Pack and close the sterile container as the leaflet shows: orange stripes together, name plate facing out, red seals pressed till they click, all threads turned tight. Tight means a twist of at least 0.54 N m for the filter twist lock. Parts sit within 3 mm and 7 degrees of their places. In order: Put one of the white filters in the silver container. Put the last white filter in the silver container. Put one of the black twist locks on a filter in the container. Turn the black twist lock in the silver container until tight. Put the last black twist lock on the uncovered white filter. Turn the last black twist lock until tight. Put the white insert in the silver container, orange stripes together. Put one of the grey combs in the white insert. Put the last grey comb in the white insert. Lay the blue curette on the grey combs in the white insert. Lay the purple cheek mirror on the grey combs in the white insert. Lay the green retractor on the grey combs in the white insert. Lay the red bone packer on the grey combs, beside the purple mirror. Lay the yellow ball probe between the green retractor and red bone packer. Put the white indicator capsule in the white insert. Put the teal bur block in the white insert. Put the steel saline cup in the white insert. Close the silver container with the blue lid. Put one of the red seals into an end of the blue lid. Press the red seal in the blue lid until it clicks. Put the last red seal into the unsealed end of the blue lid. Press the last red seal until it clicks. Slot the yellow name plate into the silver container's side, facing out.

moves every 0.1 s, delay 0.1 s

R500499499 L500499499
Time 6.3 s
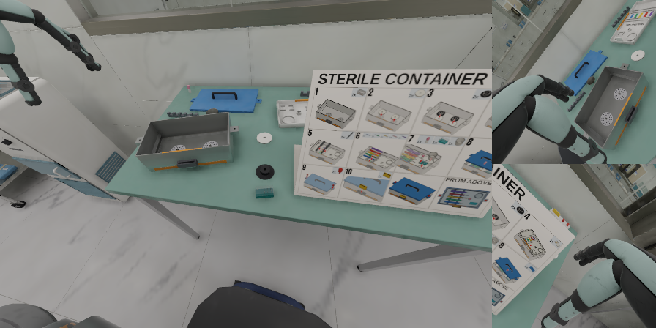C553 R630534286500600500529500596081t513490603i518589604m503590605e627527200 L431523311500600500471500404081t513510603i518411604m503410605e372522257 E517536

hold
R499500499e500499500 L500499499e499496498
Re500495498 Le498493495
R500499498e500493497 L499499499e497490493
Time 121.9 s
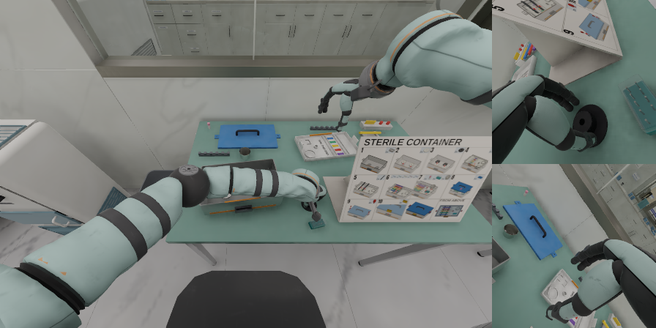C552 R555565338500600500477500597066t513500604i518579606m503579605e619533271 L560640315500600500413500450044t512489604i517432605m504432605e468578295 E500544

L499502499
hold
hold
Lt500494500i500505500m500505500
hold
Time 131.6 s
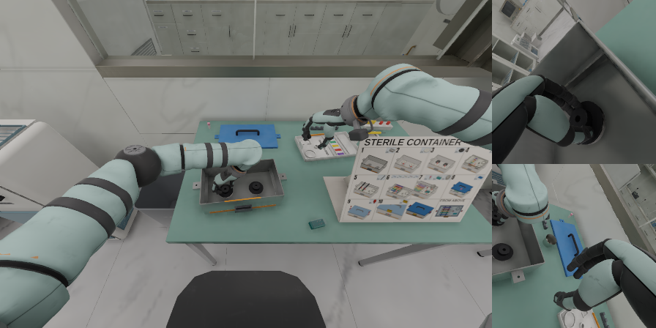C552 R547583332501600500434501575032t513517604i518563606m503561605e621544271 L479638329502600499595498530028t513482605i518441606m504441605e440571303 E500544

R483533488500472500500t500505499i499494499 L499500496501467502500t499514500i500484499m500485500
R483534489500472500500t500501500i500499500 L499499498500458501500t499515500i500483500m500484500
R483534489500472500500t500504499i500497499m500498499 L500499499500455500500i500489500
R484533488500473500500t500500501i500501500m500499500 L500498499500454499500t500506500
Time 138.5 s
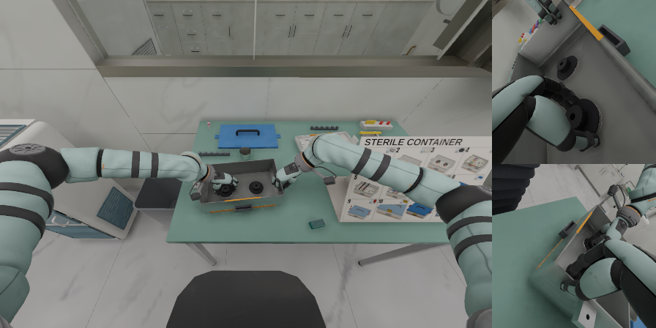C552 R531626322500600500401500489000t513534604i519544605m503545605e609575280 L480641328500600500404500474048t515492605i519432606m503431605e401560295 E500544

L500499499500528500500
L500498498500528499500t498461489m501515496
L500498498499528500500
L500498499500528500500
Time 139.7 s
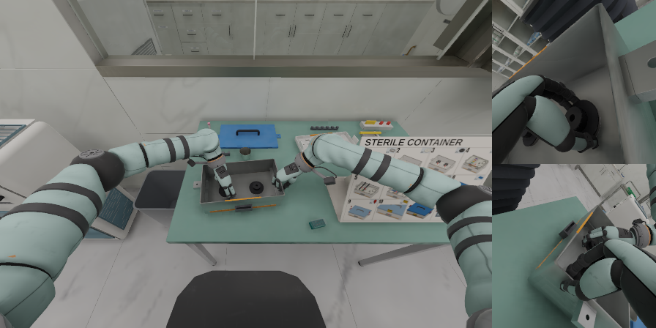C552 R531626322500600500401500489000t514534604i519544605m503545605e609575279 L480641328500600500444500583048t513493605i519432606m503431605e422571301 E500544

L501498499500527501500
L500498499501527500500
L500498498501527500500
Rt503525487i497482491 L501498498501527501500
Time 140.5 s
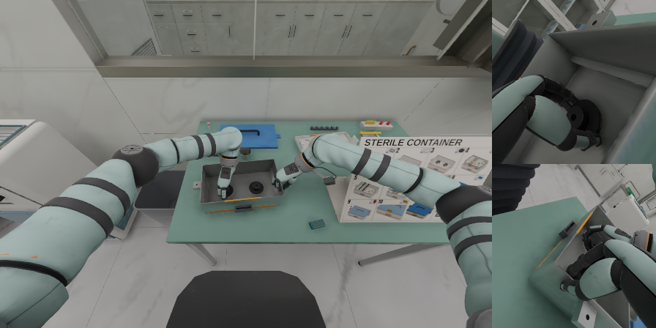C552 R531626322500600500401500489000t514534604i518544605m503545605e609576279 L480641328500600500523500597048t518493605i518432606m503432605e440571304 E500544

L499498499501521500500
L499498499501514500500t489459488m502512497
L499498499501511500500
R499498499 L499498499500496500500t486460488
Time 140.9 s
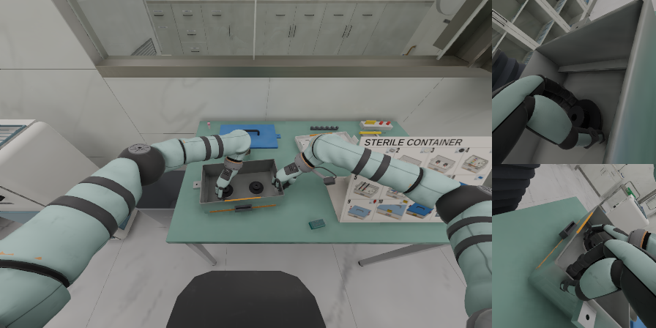C552 R531626322500600500401500489000t514534604i518544605m503545605e609576279 L480641328500600500550500587047t522493605i516432606m502433605e443570304 E500544

hold
Lt486459487m503513497
L500498498
Lt486459487
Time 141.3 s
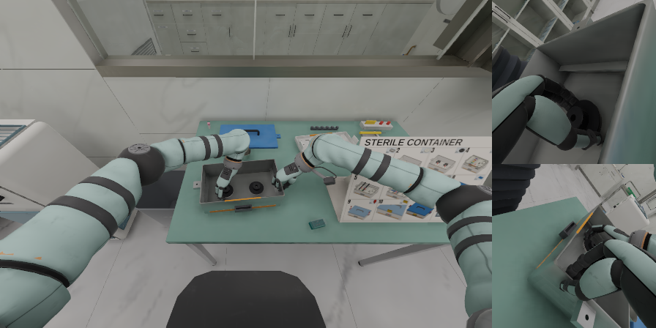C552 R531626322500600500401500489000t514534604i518544605m503545605e609575279 L479641328500600499545500589048t519493605i517432606m503432605e443570304 E500544

L500498498500504500500
L500498498500508500500
L500498498501508499500
Lt485459486
R499499500 L500499498500504500500
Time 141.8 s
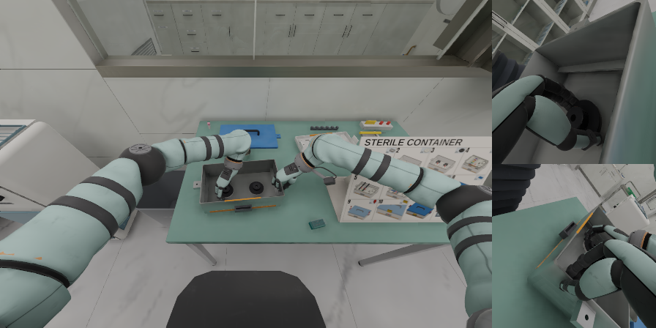C552 R531626322500600500401500489000t514534604i518544605m503544605e608575279 L479641328500600500550500587048t519493605i517432606m503432605e443570304 E500544

hold
hold
L499498499500500500500
hold
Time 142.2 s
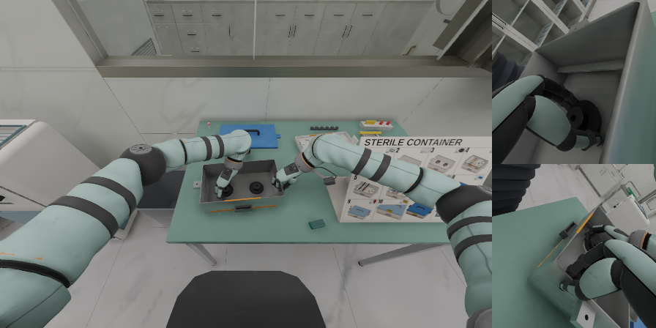C552 R531626322500600500401500489000t515534604i518544605m503544605e608575280 L479641328500600499550501586048t518493605i517433606m503432605e443570304 E500544

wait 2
Lt489461489i500523495m501513497
Lt495482498i501510499m501506499
Rt501525488 Lt500501500i500499500m501500500
Lt499501500m501499500
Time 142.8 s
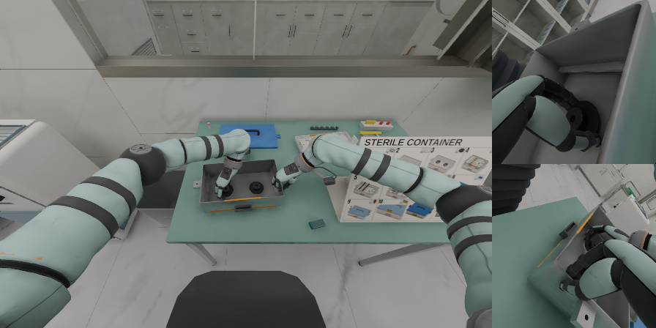C552 R531626322500600500401500489000t515534604i518544605m503544605e608575279 L479641329500600499548501588049t518494605i517433606m503432605e443570304 E500544

Lt497501500i500498500m500498500
Lt497501500i500498500m500497500
Lt497503500i500496500m500496500
Lt496507499i500492500m500491500
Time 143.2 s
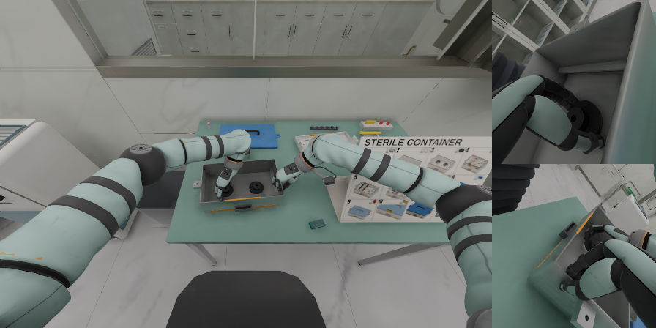C552 R531626322500600500401500489000t514533604i518544605m503544605e608575280 L479641328500600499550501587054t519497604i517430606m503430605e443570304 E500544

Lt494507499i501492500m500492500
L499499499t496502500m500495500
Rt501524488i498485492m501493496
R500498499t500511496i499493497m500497499 Lt500497501
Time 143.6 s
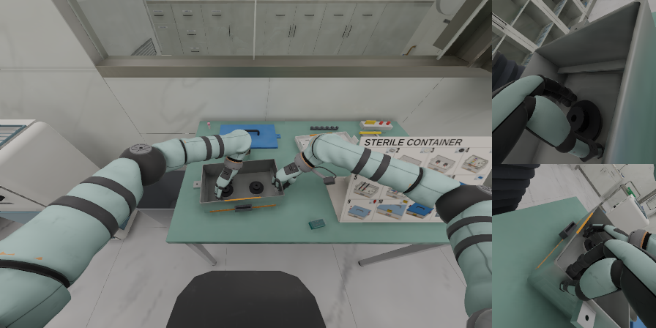C552 R531626322500600500401500489000t514533604i518544605m503544605e608575280 L479641328500600499550501586069t513503604i518422606m503421606e443570304 E500544

R500497499t500499500i501500500m499500500
R499496499i501501500m500501500 L499498498501501500500
Rt500498500i500501500m500501500 L500497498501502500500t500499500
Rt500498500i500502500m500502500 L500496498500492499500
Rt500497500i500503500m500504500 L500496497500477499500
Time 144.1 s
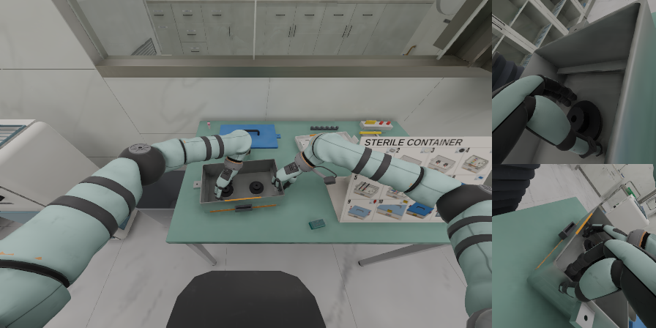C552 R531625322500600500401500489003t514531605i519546606m503546606e609575280 L479640328500600500552500586066t513500605i518421606m503421606e443570304 E500544

R499497499t500492500i500509500m500509500 L499496498500468500500
R499495499t500492500i499510500m500510500 L498495499500466500500
R499491499t499494500 L498496498500466499500
R499487499m501503500 L499496498500466499500
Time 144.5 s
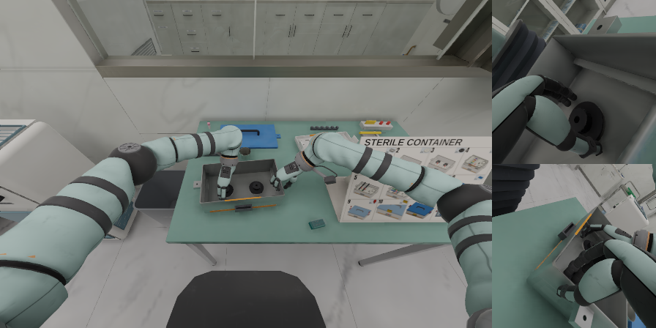C552 R531624322500600500401500489017t513524605i519554606m503554606e609575280 L480639328500600500511500599066t513500605i518421606m503421606e437570304 E500544

R502483500500504500500 L499495498500466499500
R505481502500510500500t500499500 L499496498500467499500e474498496
R509476505500516500500 L499497499500477500500e483498497
R513469508500522500500 L500498499499491500500
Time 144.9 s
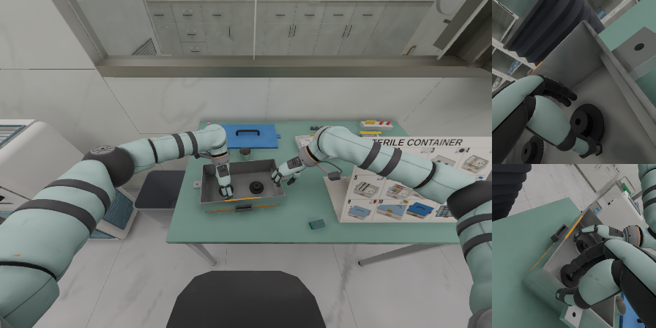C552 R532618323500600500400500497023t513522605i518557606m504557606e611571279 L480638328501600501460500592066t513500605i518421606m503421606e424570302 E500544

R515465510500526500500
R516462510500527500500 L500498499500500499500
R516461509500527500500
R515461509500527500500
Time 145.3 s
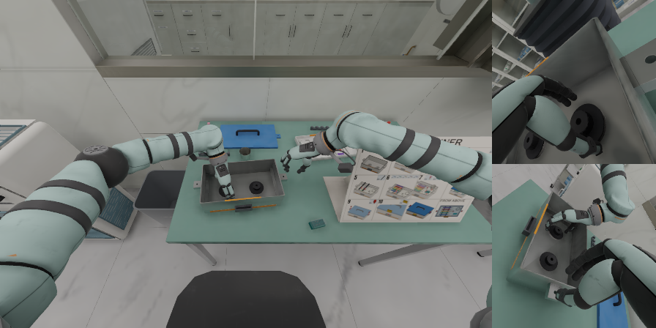C552 R539603327500600500406500534023t513521605i518557606m504557606e617559275 L480638328501600500452500588066t513500605i518421606m503421606e422570302 E500544

R515462510500528501500
R515462510500528501500
R515461510500527500500
R515461510500527500500
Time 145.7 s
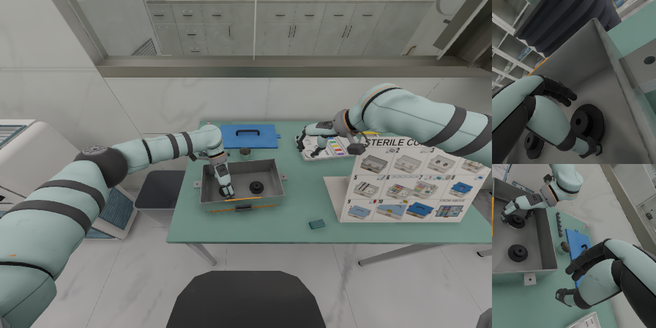C552 R546587332499600500428499570023t513521605i518557606m504557606e621547271 L480638328501600500452501588066t513500605i518421606m503421606e422570302 E500544

R515463509500527500500
R514465508500525500500
R511471507500521500500
R507479505500515500500
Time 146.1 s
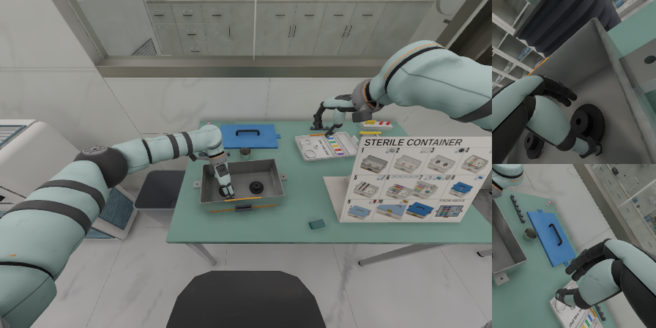C552 R553571336499600500461499592023t513521605i518557606m504557606e621537270 L480638328501600500452501588066t513500605i518421606m503421606e422570302 E500544

R504488502500508499500
R501495500
hold
R499498499500500500500
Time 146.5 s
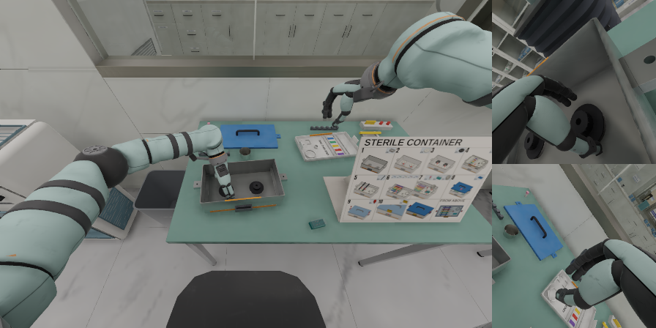C552 R555565338500600500475500597023t513521605i518557606m504557606e620533271 L480638328501600500453501588066t513500605i518421606m503421606e422570302 E500544

hold
L499492498
L499482498
L499472499
L500466499
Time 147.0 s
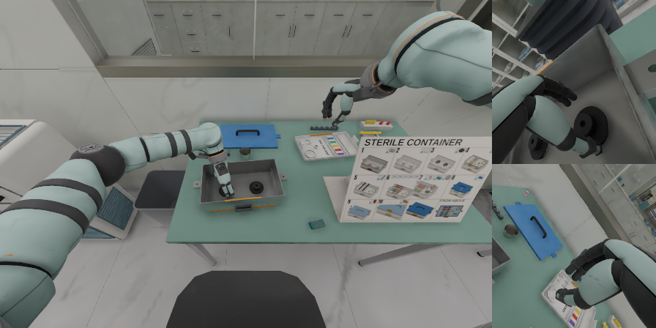C552 R555565338500600500475500597023t513521605i518557606m504557606e620533271 L480634328501600500452500588066t513500605i518421606m503421606e421568302 E500544

L499468499
L499475499
L499485499
hold
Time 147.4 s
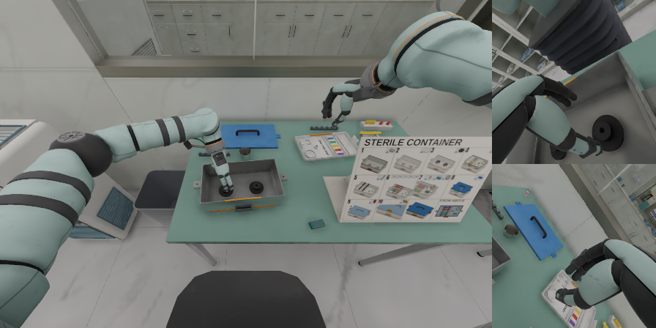C552 R555565338500600500475500597023t513521605i518557606m504557606e620533271 L480621328501600500452500588066t513500605i518421606m503421606e418560303 E500544

hold
hold
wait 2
Lt500506499i500493498m500497499
Lt499517496i500482493m500487496
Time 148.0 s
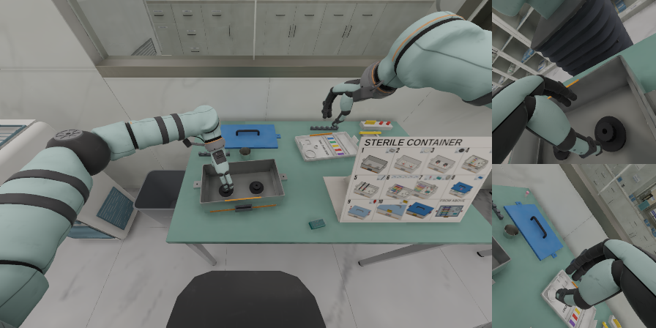C552 R555565338500600500475500597023t513521605i518557606m504557606e620533271 L480620328501600500453501588066t513500605i518421606m503421606e418560303 E500544

Lt499524491i500474488m500479492
Lt499523487i500477487m500478490
Lt499515489i500486490m500481489
Lt501508493
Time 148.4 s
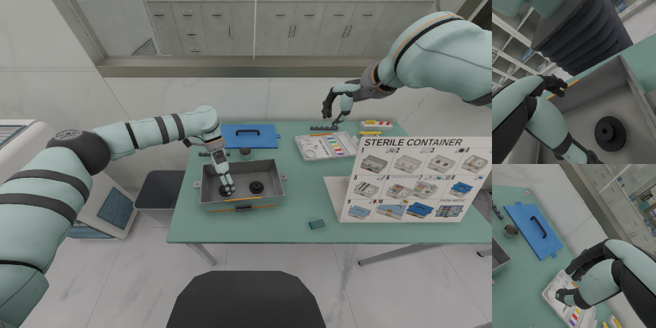C552 R555565338500600500475500597023t513521605i518557606m504557606e620533271 L480620328501600500453501588081t512524595i518394593m503398597e418560303 E500544

Lm500494496
Lt501502497
L499497499500499500500t500497502i500503503m500504503
L496493500500494500500t500495504i500505504m500505504
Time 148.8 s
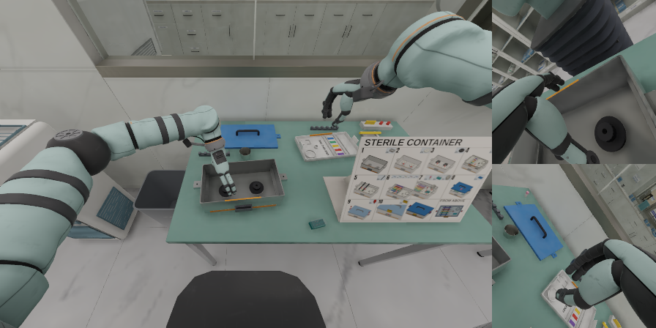C552 R555565338500600500475500597023t513521605i518557606m504557606e620533271 L480620328501600500452501588081t513531590i518390590m503390591e418560303 E500544

L493489501500488500500m500505504e487491497
L490484501500481500500i500504504m500504504
L487479503500476500500i500503503m500504503
L485476504500474500500t500499501i500504503
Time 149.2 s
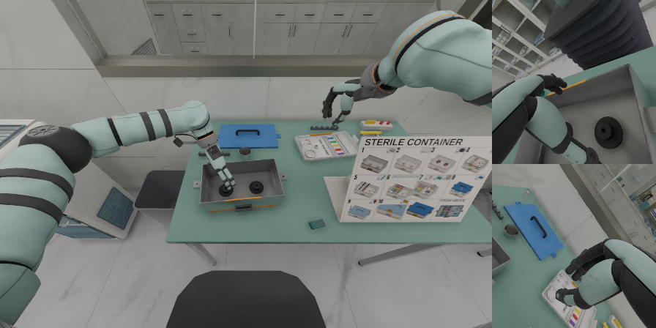C552 R555565338500600500475500597023t513521605i518557606m504557606e620533270 L476615329501600500434500575081t513526594i518396595m503396597e412556301 E500544

L485475504500472500500t500498501m500502501
L485475503500471500500t500497502
L485476503500471500500t500499501i500503502m500501501
L485476504500472499500t500503498i500501500e477481483
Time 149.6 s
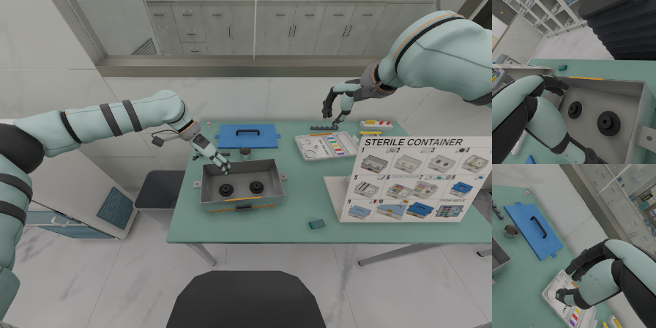C552 R555565338500600500475500597023t513521605i518557606m504557606e620533271 L470604331500600501408500540081t513523596i518399597m503399598e399549295 E500544

L485476504500472499500t500499501e479479482
L485475504500472500500t500493504i500505502m500503501e482479482
L486475504500472500500t500498501i500499500m500499500e485477482
L486476504500471500500t500498501i500501501m500501500e487477482
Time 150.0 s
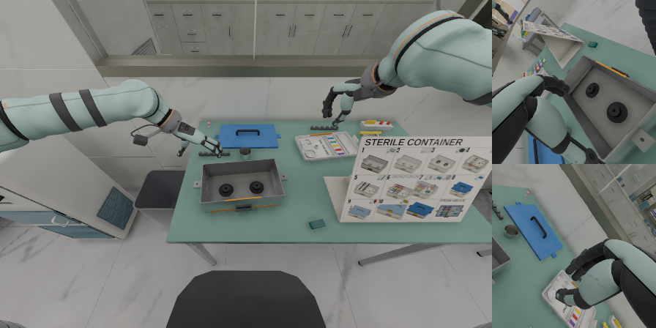C552 R555565338500600500475500597023t513521605i518557606m504557606e620533271 L463594333500600501400500497081t513520598i518402598m503400599e389540286 E500544

L485475504500471500500t500502499i500497499m500499499
L485475504499472500500
L486476503499472500500
L486475504500471500500m500499500
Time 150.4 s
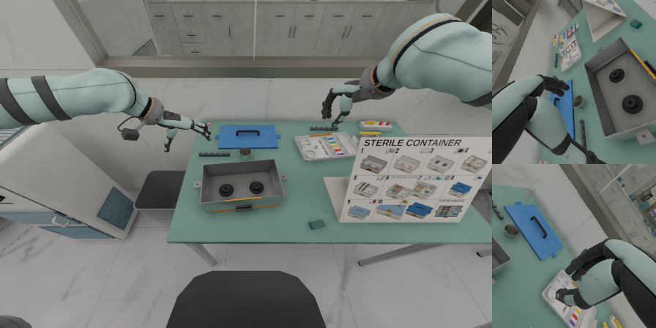C552 R555565338500600500475500597023t513521605i518557606m504557606e620533271 L457584336500600500411500454081t513521597i518400598m503399598e383530278 E500544

L486475504500471500500
L486475504500471500500
L486476504500472500500
L486477503500473500500
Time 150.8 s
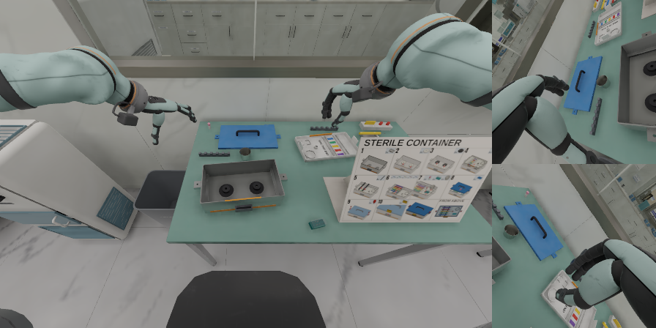C552 R555565338500600500475500597023t513521605i518557606m504557606e620533271 L451574338500600500439500420081t513522597i518399597m503399598e381522272 E500544

L487478503500475500500
L491483502500481500500
L495489501500488500500
L497494500500494500500
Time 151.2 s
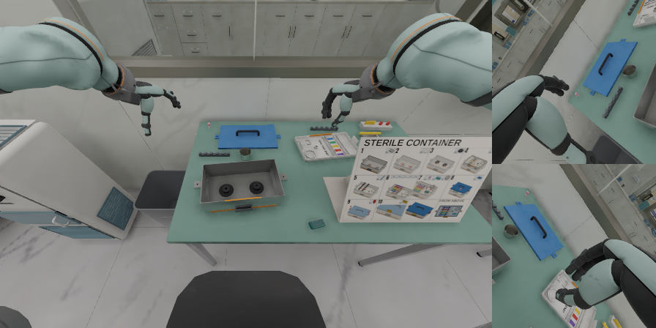C552 R555565338500600500475500597023t513521605i518557606m504557606e620533271 L446566340500600500469500405081t513522597i518399597m503399598e382517269 E500544

hold
hold
hold
B501497494
B503490481
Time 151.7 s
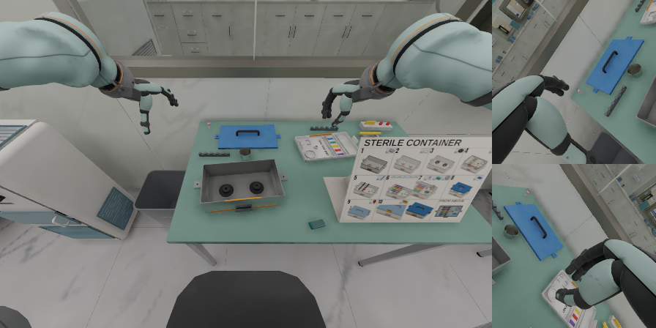C552 R555565338500600500475500597023t513521605i518557606m504557606e620533271 L445565340500600500472500404081t513522597i518399597m503399598e382517269 E500544

B506482465
R506501500 B508475451
B510469441
B510466435
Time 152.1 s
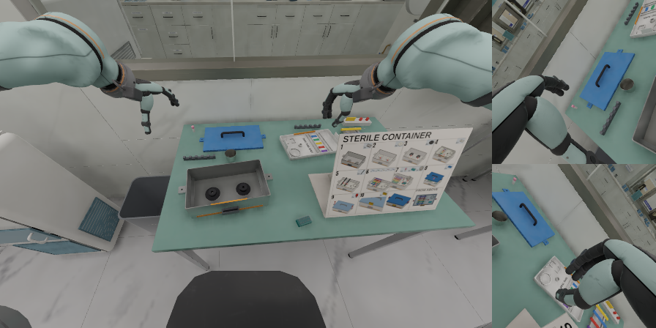C552 R556565339501600500475500597023t513521605i518557606m504557606e622534271 L446565340500600500471500404081t513522597i518399597m503399598e384516270 E500544

B510465433
B510468437
B509472446
B507478457
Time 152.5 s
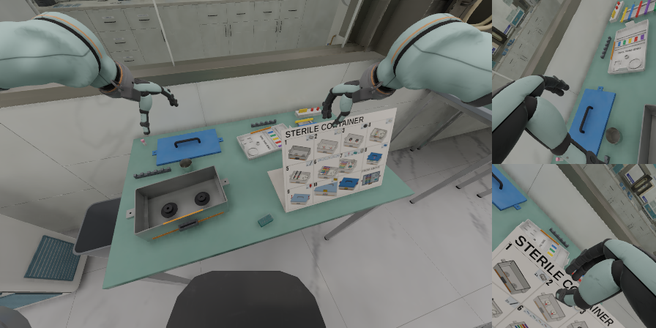C552 R555566338500600500475500597023t513521605i518557606m504557606e619533270 L445565340500600500472500404081t513522597i518399597m503399598e381516268 E500544

B504486472
B502494487
B504496490
B509491478
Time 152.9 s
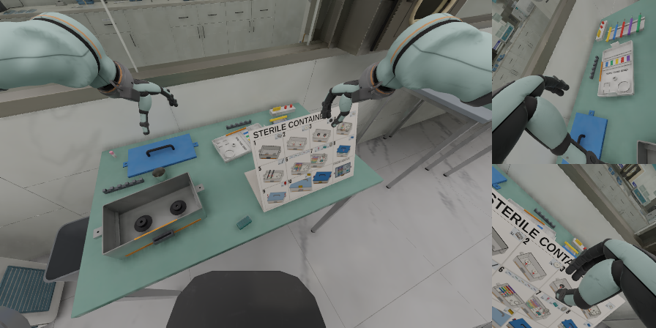C552 R555566338499600500475500597023t513521605i518557606m504557606e618533271 L445565340499600500472500404081t513522597i518399597m503399598e380516268 E500544

B514484461
B518478447
B522474439
B523472434
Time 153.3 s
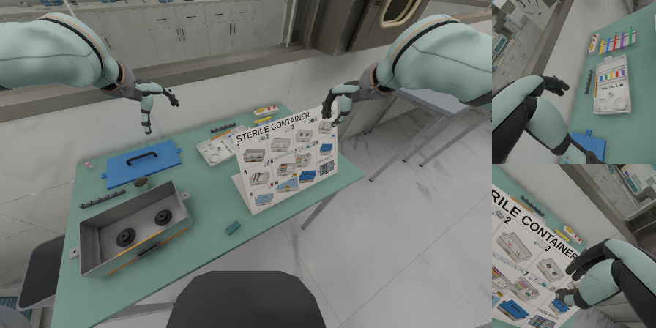C552 R556565339501600500475500597023t513521605i518557606m504557606e622534272 L446566341500600500471500404081t513522597i518399597m503399598e385517271 E500544

B523472434
B521475439
B517479449
B513484462
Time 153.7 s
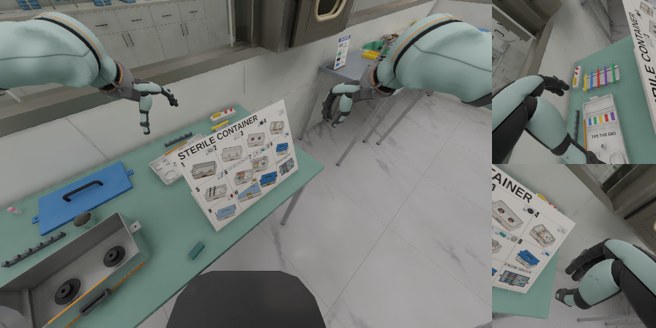C552 R555566338500600500475500597023t513521605i518557606m504557606e619533270 L445565340500600500472500404081t513522597i518399597m503399598e381516268 E500544

B508491477
hold
hold
hold
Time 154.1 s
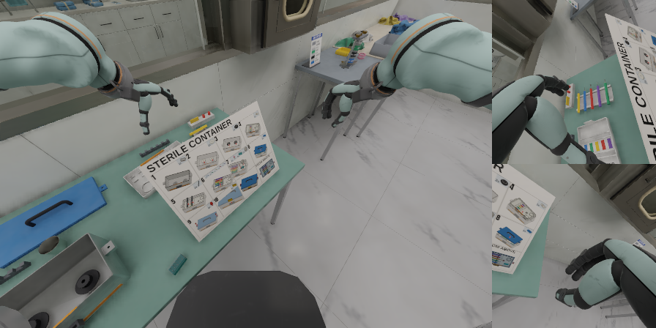C552 R555566338499600500475500597023t513521605i518557606m504557606e618533270 L445565339499600500472500404081t513522597i518399597m503399598e380516268 E500544

hold
hold
hold
hold
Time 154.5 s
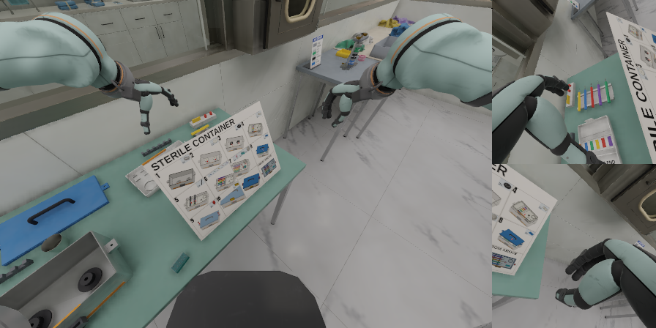C552 R556565339500600500475500597023t513521605i518557606m504557606e621534271 L445565340500600500472500404081t513522597i518399597m503399598e382517269 E500544

hold
hold
L493507502500494500500
L487517506500487500500
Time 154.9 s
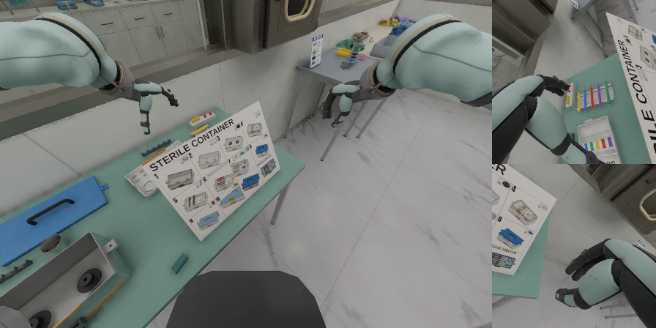C552 R555565338500600500475500597023t513521605i518557606m504557606e620533271 L445565340500600500472500404081t513522597i518399597m503399598e382517269 E500544

L480526510500481500500
L474533513500476500500
L471537515500472500500
L471538515501471500500
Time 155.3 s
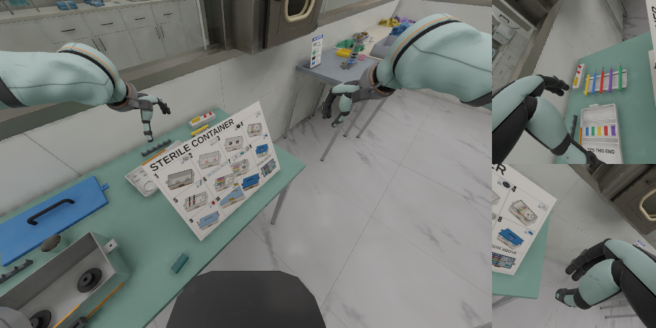C552 R555565338500600500475500597023t513521605i518557606m504557606e620534271 L437577345500600499499499400081t513522597i518399597m503399598e382520271 E500544

L470539515501471501500
L470539515500471501500
L471540515500472500500
L471542515501472500500e515517524
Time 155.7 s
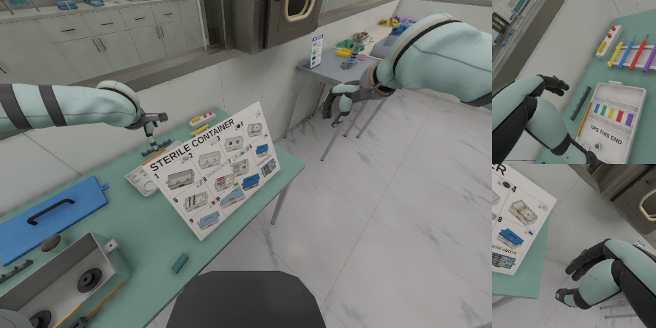C552 R555565338500600500475500597023t513521605i518557606m504557606e620533271 L424594352500600499542499409081t513522597i518399597m503399598e385526279 E500544

L473545513501474501500
L477546512501477501500
L484548508501484501500
L491546503501491500500
